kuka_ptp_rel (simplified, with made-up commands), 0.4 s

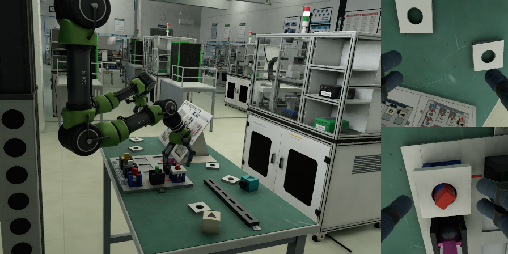R joints -24 -8 113 -16 -70 -155, 448 -89 74, -2 0 -100, -100 1 2, 66, tips 0 -42 145, 12 40 147, -12 41 147. L joints 20 -1 116 -40 -103 -113, 406 412 129, 0 0 -100, -17 98 0, 85, tips 0 51 146, 12 -51 146, -12 -51 147. Torso joints 686. Base. Camera 16 -1213 530, 38 89 -24, 93 -37 7

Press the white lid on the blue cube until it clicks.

R: GRIP(52.5)
R: SET_thumb({thumb_x 0.0, thumb_y 6.8, thumb_z 0.0})
R: SET_index({index_x 0.0, index_y -6.1, index_z 0.0})
R: SET_middle({middle_x 0.0, middle_y -5.6, middle_z 0.0})
L: GRIP(84.6)
